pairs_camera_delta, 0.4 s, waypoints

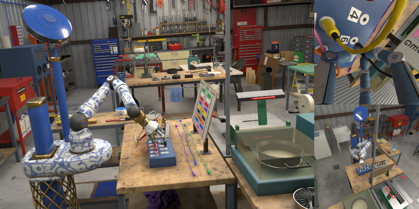R 44 209 1707, 70 67 23, 71 -69 -14, 8, tips 0 -20 147, 8 0 142, -9 0 143. Base. Camera 1685, -7 -96 -27

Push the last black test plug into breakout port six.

position x=+1 y=+8 z=+2 rotation rx=-0.6 ry=+0.1 rz=-0.2 grip=+1 thumb thumb_x=+0 thumb_y=+1 thumb_z=+0 index index_x=-17 index_y=-3 index_z=-10 middle middle_x=+16 middle_y=-3 middle_z=-10
